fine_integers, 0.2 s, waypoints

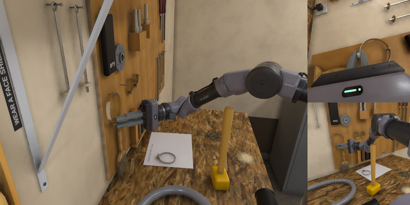R 525 -596 263, 99 -12 -1, 1 -1 100, 13. Camera 788 59 636, -48 -78 -39, -85 53 -1
52512,-59644,26322,12809,11225,11255,1325

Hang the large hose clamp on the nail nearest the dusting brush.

52503,-59658,26344,12856,11168,11190,2925
